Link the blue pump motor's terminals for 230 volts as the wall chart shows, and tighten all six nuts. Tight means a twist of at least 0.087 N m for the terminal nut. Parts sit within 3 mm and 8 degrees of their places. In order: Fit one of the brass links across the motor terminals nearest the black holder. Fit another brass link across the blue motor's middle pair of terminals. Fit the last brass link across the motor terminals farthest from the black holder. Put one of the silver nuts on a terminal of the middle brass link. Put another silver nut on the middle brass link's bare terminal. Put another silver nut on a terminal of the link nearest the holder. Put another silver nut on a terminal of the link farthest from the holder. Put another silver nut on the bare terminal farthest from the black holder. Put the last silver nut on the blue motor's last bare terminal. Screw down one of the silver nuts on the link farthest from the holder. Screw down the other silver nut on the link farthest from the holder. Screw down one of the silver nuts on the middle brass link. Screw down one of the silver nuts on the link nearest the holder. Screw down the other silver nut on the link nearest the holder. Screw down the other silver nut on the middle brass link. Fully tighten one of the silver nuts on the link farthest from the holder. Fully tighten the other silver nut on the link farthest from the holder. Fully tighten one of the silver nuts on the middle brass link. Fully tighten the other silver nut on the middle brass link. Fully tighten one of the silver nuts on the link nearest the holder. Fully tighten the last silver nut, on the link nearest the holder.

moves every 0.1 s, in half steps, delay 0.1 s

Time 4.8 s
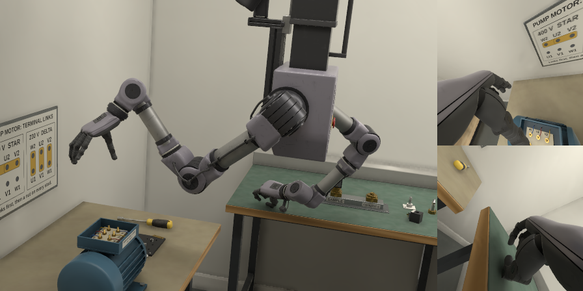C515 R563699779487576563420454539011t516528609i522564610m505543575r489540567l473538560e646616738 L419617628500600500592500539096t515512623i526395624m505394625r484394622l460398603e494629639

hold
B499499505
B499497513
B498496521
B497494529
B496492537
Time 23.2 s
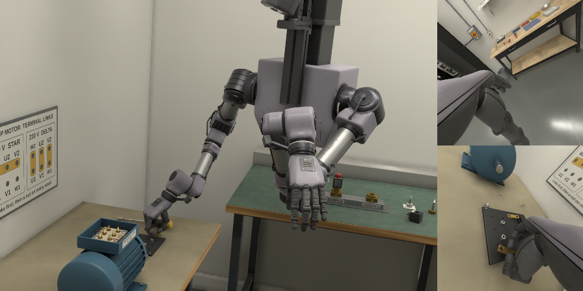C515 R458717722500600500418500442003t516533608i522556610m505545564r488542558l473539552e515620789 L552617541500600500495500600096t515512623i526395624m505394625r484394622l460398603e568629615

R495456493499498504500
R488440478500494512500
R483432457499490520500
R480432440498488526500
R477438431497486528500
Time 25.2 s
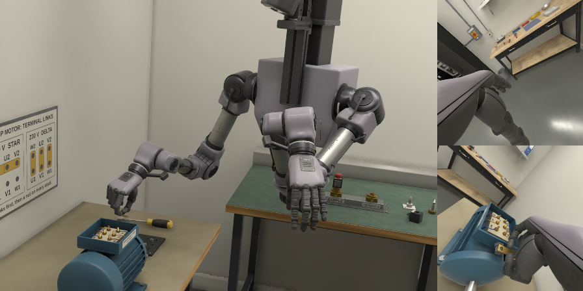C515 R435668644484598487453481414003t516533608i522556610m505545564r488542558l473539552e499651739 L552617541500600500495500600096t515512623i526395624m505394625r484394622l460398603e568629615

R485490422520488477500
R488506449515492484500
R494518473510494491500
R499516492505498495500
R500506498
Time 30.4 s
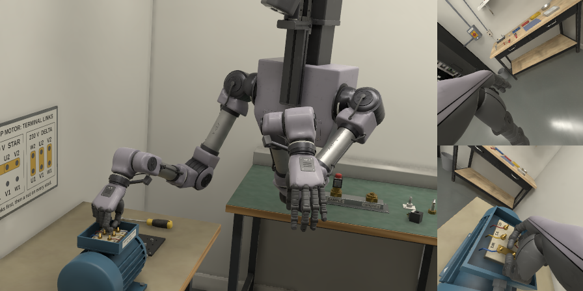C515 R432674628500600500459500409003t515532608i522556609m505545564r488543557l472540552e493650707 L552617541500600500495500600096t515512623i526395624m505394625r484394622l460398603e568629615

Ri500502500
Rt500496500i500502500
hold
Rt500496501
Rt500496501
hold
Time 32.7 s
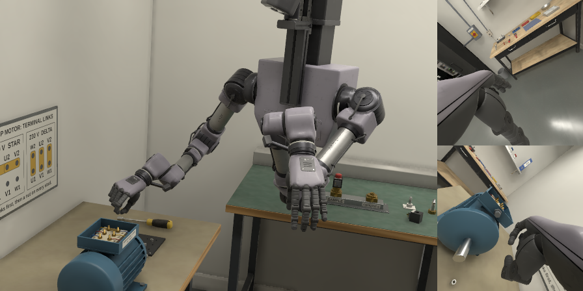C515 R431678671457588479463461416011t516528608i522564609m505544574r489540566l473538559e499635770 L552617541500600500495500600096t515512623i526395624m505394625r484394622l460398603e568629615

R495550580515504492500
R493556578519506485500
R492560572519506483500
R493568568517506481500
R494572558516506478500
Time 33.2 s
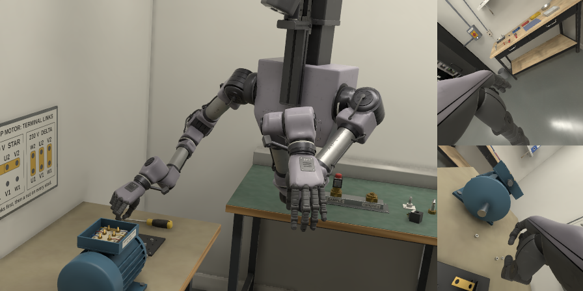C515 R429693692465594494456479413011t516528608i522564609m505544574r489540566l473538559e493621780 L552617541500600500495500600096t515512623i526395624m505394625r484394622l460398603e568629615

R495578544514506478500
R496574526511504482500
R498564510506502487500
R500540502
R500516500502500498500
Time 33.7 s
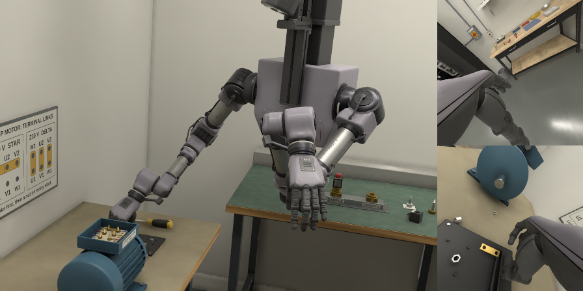C515 R429712701481598504451494413011t516528608i522564609m505544574r489540566l473538559e497629775 L552617541500600500495500600096t515512623i526395624m505394625r484394622l460398603e568629615

hold
hold
hold
R504486501
R506476499
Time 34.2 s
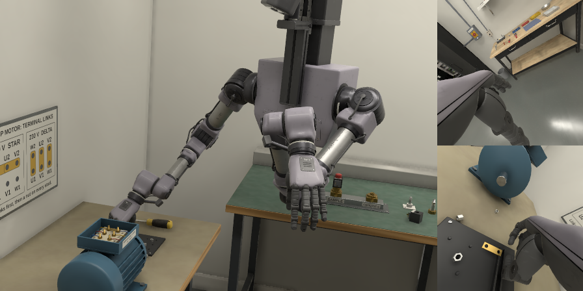C515 R429713701481598505451495413011t516528608i522564609m505544574r489540566l473538559e498631774 L552617541500600500495500600096t515512623i526395624m505394625r484394622l460398603e568629615

R502482500
hold
hold
hold
R496500499
R492500501
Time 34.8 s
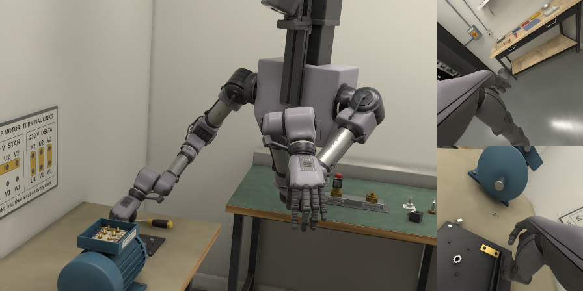C515 R429710701481598505451495413011t516528608i522564609m505544574r489540566l473538559e496628776 L552617541500600500495500600096t515512623i526395624m505394625r484394622l460398603e568629615

hold
hold
hold
R513514492502504500500
R527528486506508501500
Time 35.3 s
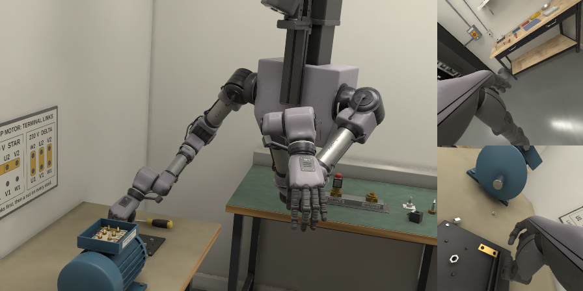C515 R428710701481598505451495413011t516528608i522564609m505544574r489540566l473538559e495628776 L552617541500600500495500600096t515512623i526395624m505394625r484394622l460398603e568629615

R529536485506506501500
R520532489504504503500
R509530495
R502526498
R500516500
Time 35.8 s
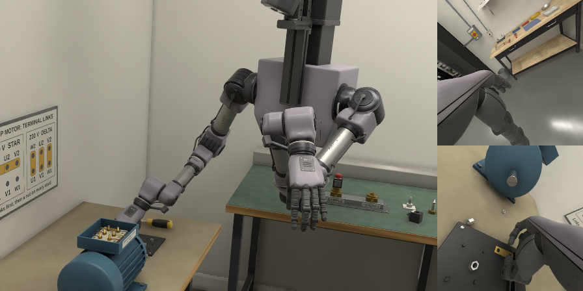C515 R434718698480598510447497415011t516528608i522564609m505544574r489540566l473538559e506638769 L552617541500600500495500600096t515512623i526395624m505394625r484394622l460398603e568629615

hold
hold
Rt500501500i500499500
Rt500504500i500496500
hold
Rt500504500i500496501
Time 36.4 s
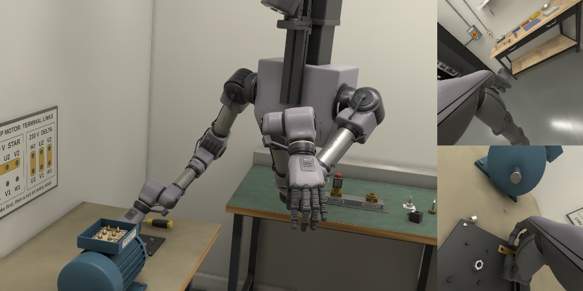C515 R434720698480598509447497415010t516529608i522563609m505544574r489540566l473538559e506639768 L552617541500600500495500600096t515512623i526395624m505394625r484394622l460398603e568629615

Ri500496501
Rt500502500i500495500
Rt500503500i500494500
Rt500501500i500494500
Rt500501499i500498499
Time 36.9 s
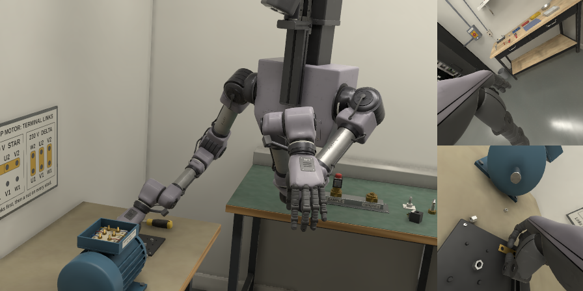C515 R434720698480598509447497415002t516533609i522557610m505544574r489540566l473538559e506639768 L552617541500600500495500600096t515512623i526395624m505394625r484394622l460398603e568629615

Rt501504498i500497497m500500497r500500497l500500497
hold
Rt501506498i500495498m500500497r500500497
Rm500500497r500500497l500500498
Rm500500497l500500498
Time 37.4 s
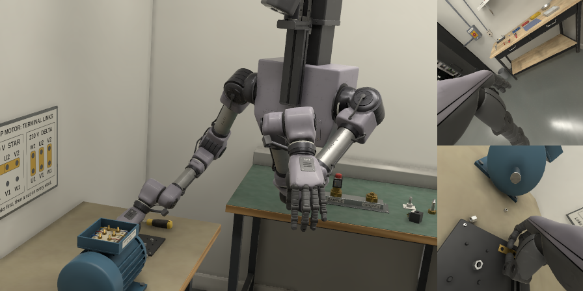C515 R434720698480598509447497415002t515533608i522556610m505544571r489540563l473538557e506639768 L552617541500600500495500600096t515512623i526395624m505394625r484394622l460398603e568629615

Rm500500497r500500497l500500498
hold
R500498500m500500497r500501498l500501498
R500492500
R498474498
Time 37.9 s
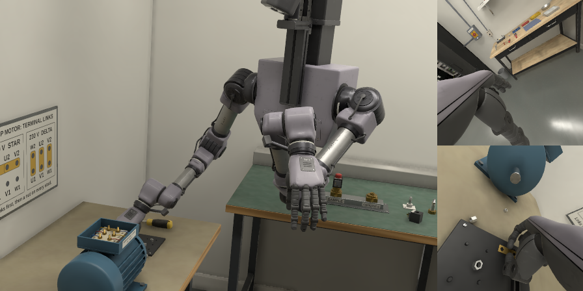C515 R434719698480598510447497415002t515533609i522556610m505544566r488541559l473538554e506639768 L552617541500600500495500600096t515512623i526395624m505394625r484394622l460398603e568629615

R495454491497498504500m500501499r500501498l500501499
R491434478492496511500
R488422463487496516500
R486422449485494518500
R484422437481492519500
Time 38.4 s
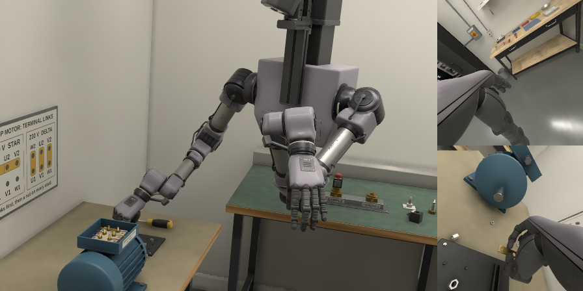C515 R431704692472596503450487415002t515533609i522555610m505545565r488542557l472539552e502634773 L552617541500600500495500600096t515512623i526395624m505394625r484394622l460398603e568629615

R485428433479492519500
R488434429477492516500
R490438425477492514500
R491438423480494513500
R495442422485494506500
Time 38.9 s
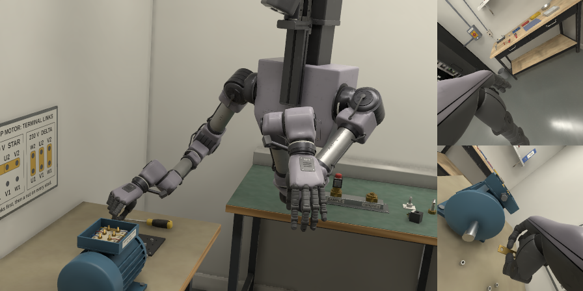C515 R427685672458589482460464416002t515533609i522555610m505545565r488542557l472540552e500636770 L552617541500600500495500600096t515512623i526395624m505394625r484394622l460398603e568629615

R498442416490494500500
R498446415497494491500
R501448411503494484500
R503452409508494477500
R508456406513494470500
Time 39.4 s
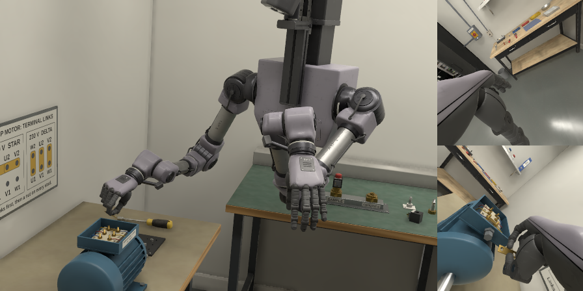C515 R427670649465590476461463416002t515533609i522555610m505545565r488542557l472540552e498646751 L552617541500600500495500600096t515512623i526395624m505394625r484394622l460398603e568629615

R510462402517496468500
R512476405521496471500
R513492413523496469500
R507510432525496474500
R504526462519496481500
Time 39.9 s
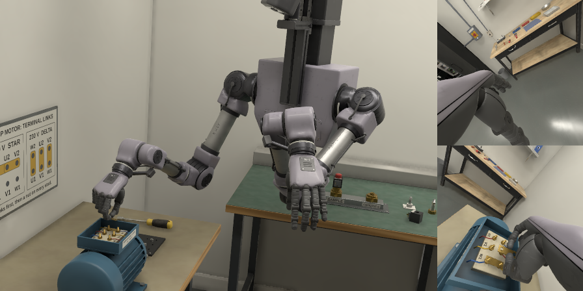C515 R431664625492599492458490410002t515533609i522555610m505545565r488542557l472540552e493651710 L552617541500600500495500600096t515512623i526395624m505394625r484394622l460398603e568629615

R503534482512498488500
R501526496
hold
hold
hold
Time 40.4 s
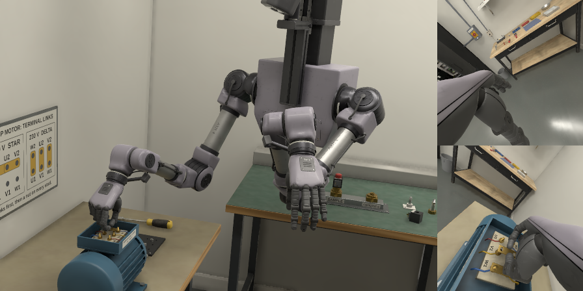C515 R432670621500600500459500409002t515533609i522555610m505545565r488542557l472540552e493648699 L552617541500600500495500600096t515512623i526395624m505394625r484394622l460398603e568629615

R500500502500504500500
R500502502500506500500
R500504502
R500504500
hold
R500502500
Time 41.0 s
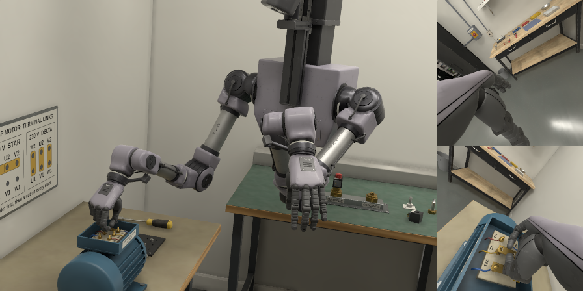C515 R431670622500600500457500410002t515533609i522555610m505545565r488542557l472540552e493649699 L552617541500600500495500600096t515512623i526395624m505394625r484394622l460398603e568629615

hold
R498502500
hold
hold
R500500498
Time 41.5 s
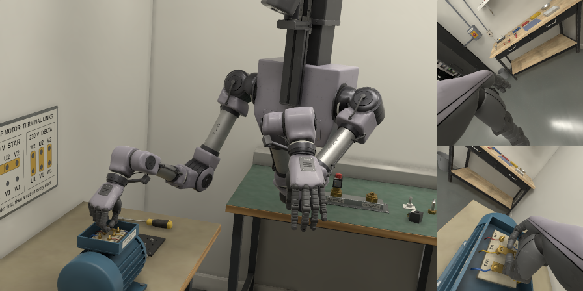C515 R431671622500600500457500410002t515533609i522555610m505545565r488542557l472540552e493649699 L552617541500600500495500600096t515512623i526395624m505394625r484394622l460398603e568629615

hold
hold
R500502500
hold
R500502502
hold
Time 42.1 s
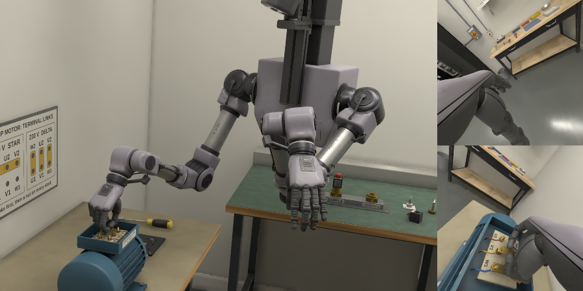C515 R431671621500600500457500410002t515533609i522555610m505545565r488542557l472540552e493649699 L552617541500600500495500600096t515512623i526395624m505394625r484394622l460398603e568629615

R498500502
R498500500
R498500498
hold
R500500498
R502500500
hold
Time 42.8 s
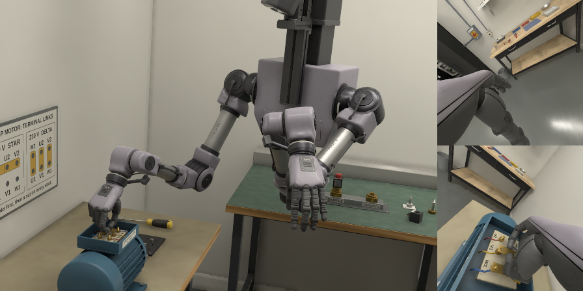C515 R431671621500600500457500410002t515533609i522555610m505545565r488542557l472540552e493649699 L552617541500600500495500600096t515512623i526395624m505394625r484394622l460398603e568629615

R502502502
hold
R500502500
R498506500
R500508500
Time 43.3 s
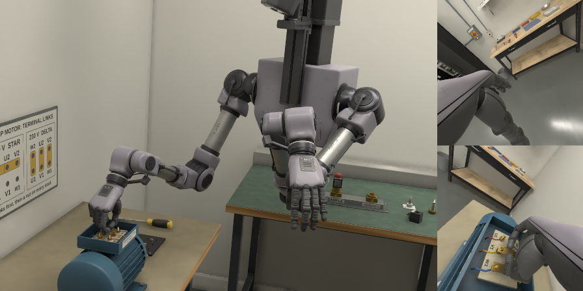C515 R431672622500600500457500410002t515533609i522555610m505545565r488542557l472540552e493649699 L552617541500600500495500600096t515512623i526395624m505394625r484394622l460398603e568629615

R500508500
R500508500
R500508500
hold
R500502500
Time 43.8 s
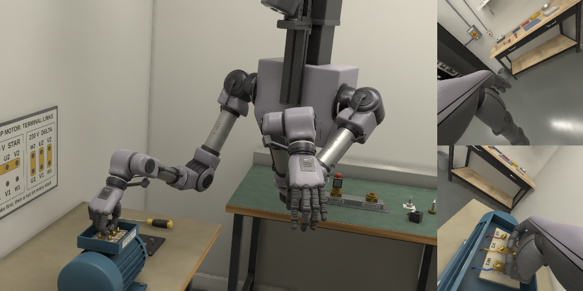C515 R431674622500600500457500410002t515533609i522555610m505545565r488542557l472540552e494649699 L552617541500600500495500600096t515512623i526395624m505394625r484394622l460398603e568629615

hold
hold
Rt501503498i500498499
R500500500t500499500i500499500
Ri500501500
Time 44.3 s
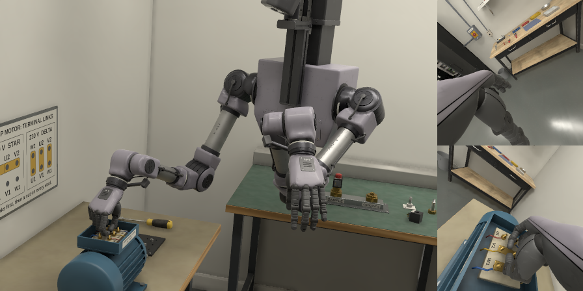C515 R431674622500600500457500410002t515533609i522555610m505545565r488542557l472540552e494649699 L552617541500600500495500600096t515512623i526395624m505394625r484394622l460398603e568629615

Rt500499500
Rt500498500i500502500
Rt500497500i500505500m500499503r500499503l500499502
Rt500498500m500499505r500499505l500499504
Rt500501500m500499507r500498506l500499505
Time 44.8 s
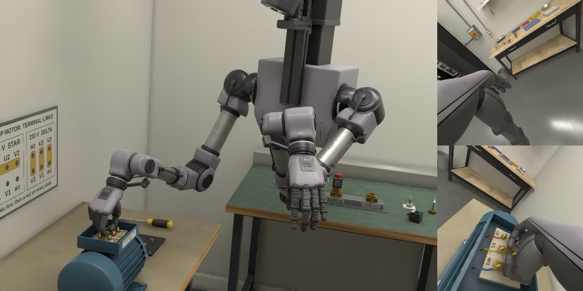C515 R431674622500600500457500410006t515531609i522559610m505544566r488541558l473539553e494649699 L552617541500600500495500600096t515512623i526395624m505394625r484394622l460398603e568629615

Rm500500506r500499505l500499504
Rm500500504r500499504l500499503
R500498500i500500499
Rm500500501
R500498500l500500501
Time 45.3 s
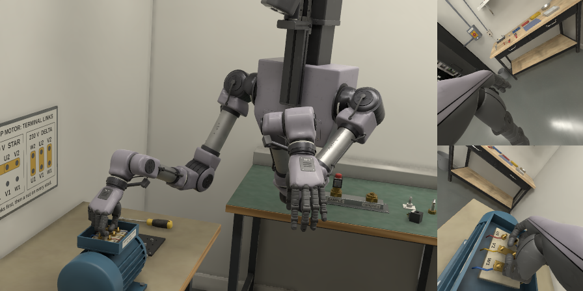C515 R431674622500600500457500410005t515532609i522561610m505544573r489540565l473537559e494649699 L552617541500600500495500600096t515512623i526395624m505394625r484394622l460398603e568629615

R500496500
R500482500t500496499i500504500
R500460500r500500501
R498446510500498502500
R496446526497496504500t500499500
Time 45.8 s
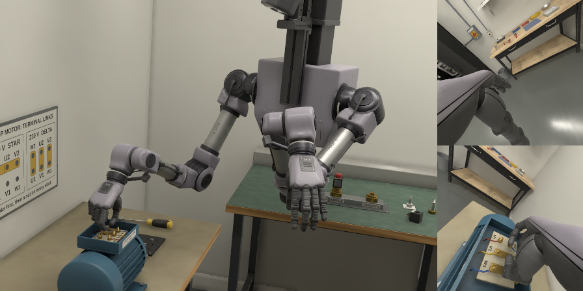C515 R431668622500600499457499410010t515529608i522564609m505544574r489540566l473538559e493648699 L552617541500600500495500600096t515512623i526395624m505394625r484394622l460398603e568629615

R487458553495494505500
R475480575495492507500
R463502589495490507500
R456522590495488507500
R451536589496490510500
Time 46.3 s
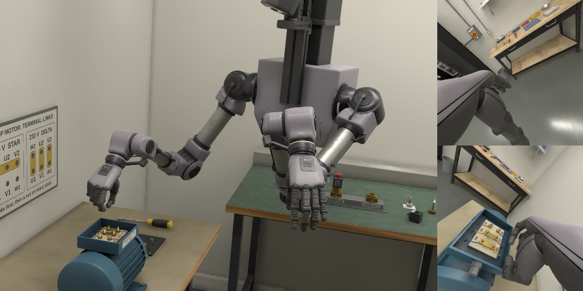C515 R425661639493600495464493407011t515528608i522565609m505544574r489540566l473538559e483646720 L552617541500600500495500600096t515512623i526395624m505394625r484394622l460398603e568629615

R451548585496490512500
R455554584498490510500
R461556587501490508500
R471556588501490508500
R481556590503490505500
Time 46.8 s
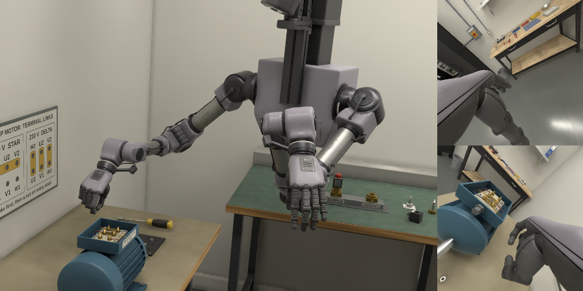C515 R413675662485599493474489404011t515528608i523565609m505544574r489540566l473538559e473630752 L552617541500600500495500600096t515512623i526395624m505394625r484394622l460398603e568629615

R491554592504492501500
R497552593504490499500
R506552596503490492500
R510550595503490482500
R513548593502490478500
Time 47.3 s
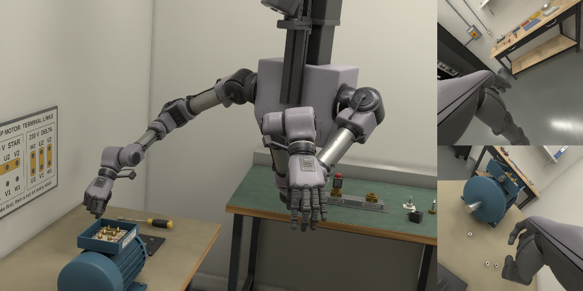C515 R412690688488599495483493402011t515528608i523565609m505544574r489540566l473538559e469611769 L552617541500600500495500600096t515512623i526395624m505394625r484394622l460398603e568629615

R517544592500490478500
R521546593500488476500
R525548593498488475500
R526552588496490475500
R526554577494490475500
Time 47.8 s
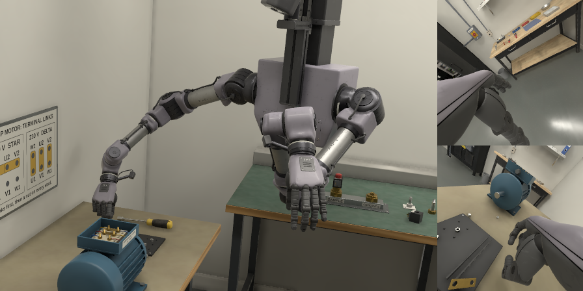C515 R417703714509599494491495401011t515528608i522565609m505544574r489540566l473538559e465603771 L552617541500600500495500600096t515512623i526395624m505394625r484394622l460398603e568629615

R523556559493490479500
R515554533496494485500
R506542513499496492500
R502522502
R500504500
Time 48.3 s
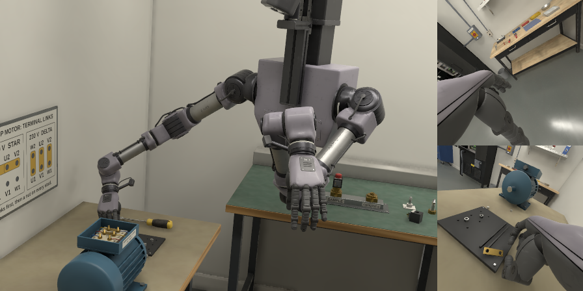C515 R422715724523597491496491400011t515528608i523565609m505544574r489540566l473538559e470620762 L552617541500600500495500600096t515512623i526395624m505394625r484394622l460398603e568629615

hold
hold
R518500499503500505500
R535502500505502507500
R536508502503502507500
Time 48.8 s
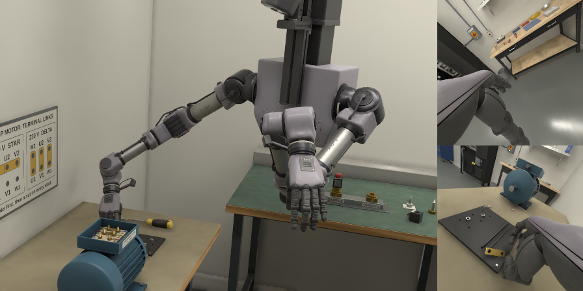C515 R424716724521598493496493400011t515528608i522565609m505544574r489540566l473538559e470619764 L552617541500600500495500600096t515512623i526395624m505394625r484394622l460398603e568629615

R524516500501500504500
R511520498
R502522498
R500514500
hold
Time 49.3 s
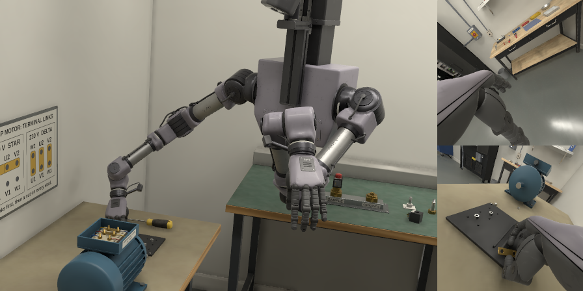C515 R428720724519598494496494400011t515528608i522565609m505544574r489540566l473538559e474619767 L552617541500600500495500600096t515512623i526395624m505394625r484394622l460398603e568629615

hold
Rt501502500i500499500
Rt500505500i499495500
hold
Ri500495500
Rt500502500i499495500
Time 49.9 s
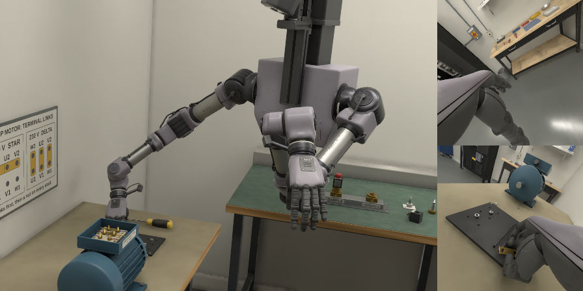C515 R428720725519598494496495400005t515532608i522561609m505544574r489540566l473538559e474620767 L552617541500600500495500600096t515512623i526395624m505394625r484394622l460398603e568629615

Ri499495500
Rt500502500i499495500
Rt501500500i500499499r500500499
Rt501502498i500497497m500500497r500500497l500500498
hold
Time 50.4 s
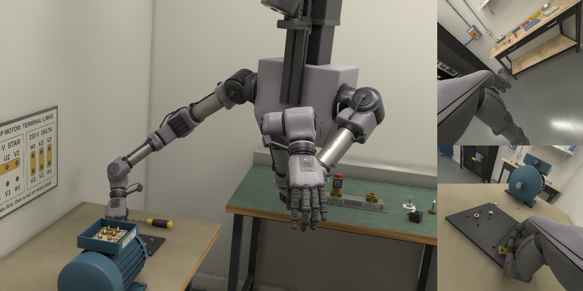C515 R428720724519598494496495400002t515533608i522557610m505544574r489540566l473538559e474619767 L552617541500600500495500600096t515512623i526395624m505394625r484394622l460398603e568629615

Rt501505498i500496498m500500497r500500497l500500497
Ri500496499m500500497r500500497
Rm500500497r500500497l500500498
Rm500500497r500500497l500500498
hold
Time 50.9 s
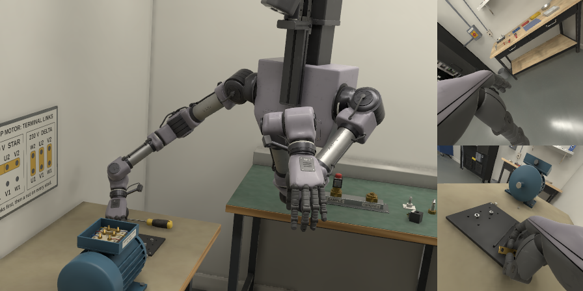C515 R428720725519598494496495400002t515533608i522556609m505544569r489540561l473538556e474620767 L552617541500600500495500600096t515512623i526395624m505394625r484394622l460398603e568629615

Rm500500497r500501498l500500498
R500500500
R500498500
R500496500m500501499r500501499l500501499
R500492500
R497476495500502500500
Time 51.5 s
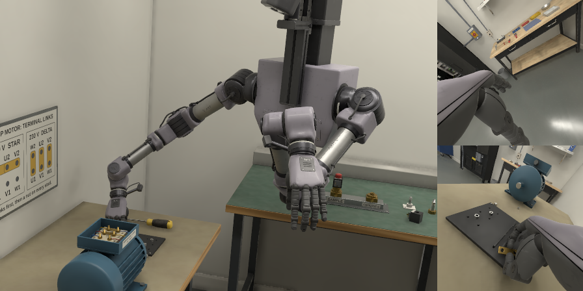C515 R428720725519598494496495400002t515533608i522556609m505544565r488541558l473538553e474619767 L552617541500600500495500600096t515512623i526395624m505394625r484394622l460398603e568629615

R492456487
R482440464502504502500r500501499l500501499
R473434441502506502500
R472434426502508502500
R471438418503508505500
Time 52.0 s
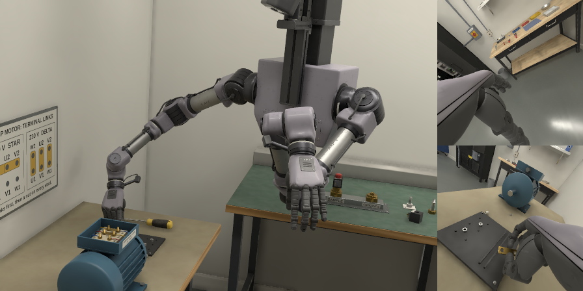C515 R425708717517598495493496400002t515533608i522556610m505545565r488542557l472539552e469607771 L552617541500600500495500600096t515512623i526395624m505394625r484394622l460398603e568629615

R472442412503508505500
R475444409501510504500
R479448409501510504500
R481450408501510504500
R483450406501510504500
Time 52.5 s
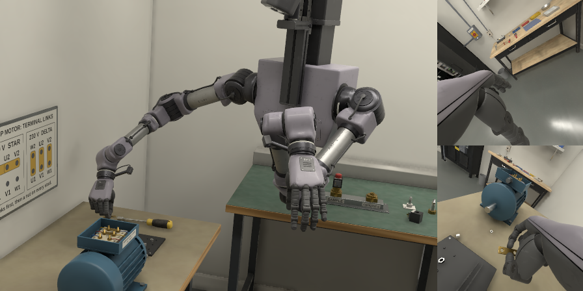C515 R418692694513599496485498401002t515533608i522556610m505545565r488542557l472539552e464605768 L552617541500600500495500600096t515512623i526395624m505394625r484394622l460398603e568629615

R488452405501510504500
R492452401501510504500
R499454400503510505500
R504454401503508507500
R508456402501508506500
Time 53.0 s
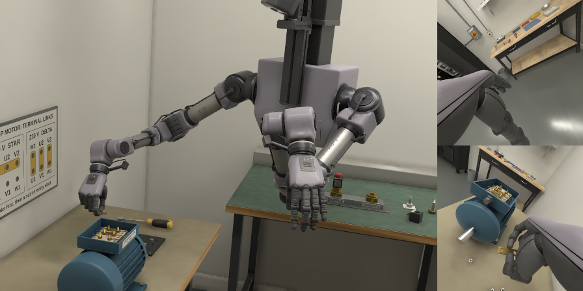C515 R415678668510599497476500403002t515533608i522556610m505545565r488542557l472539552e468624754 L552617541500600500495500600096t515512623i526395624m505394625r484394622l460398603e568629615

R515458401501510506500
R521460400503510505500
R527462401503508505500
R531466402501508504500
R537474401501508506500
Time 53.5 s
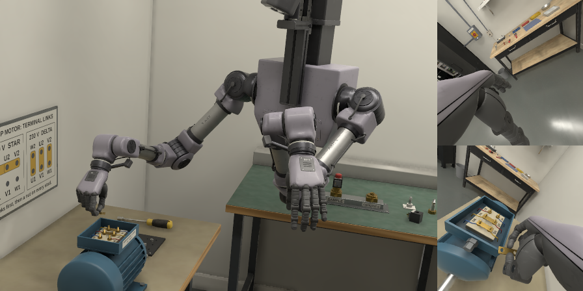C515 R419667641505600498468500405002t515533608i522556610m505545565r488542557l472539552e475640724 L552617541500600500495500600096t515512623i526395624m505394625r484394622l460398603e568629615

R541484401503508507500
R537498413503508505500
R530512430501508504500
R517528456502506502500t500504498
R510538479500504502500
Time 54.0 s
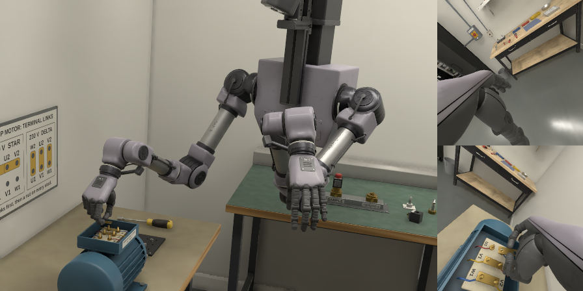C515 R428664617501600500461500408002t515533608i522556610m505545565r488542557l472539552e489645693 L552617541500600500495500600096t515512623i526395624m505394625r484394622l460398603e568629615

R501526494500502502500
R500510500
hold
hold
R500502500500504500500
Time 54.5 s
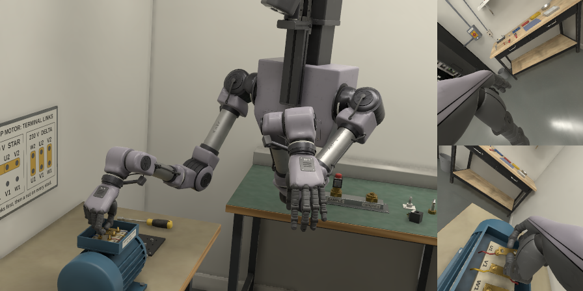C515 R430670614500600500459500409002t515533608i522556610m505545565r488542557l472539552e492646691 L552617541500600500495500600096t515512623i526395624m505394625r484394622l460398603e568629615

R500502500500508500500
R500502500
R500502500
R498504500
R500504500
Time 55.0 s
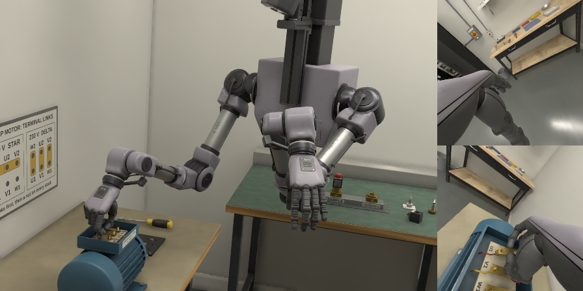C515 R430670614500600500456500410002t515533608i522556610m505545565r488542557l472539552e493646690 L552617541500600500495500600096t515512623i526395624m505394625r484394622l460398603e568629615

hold
R500500500
R498500500
hold
R498502500
hold
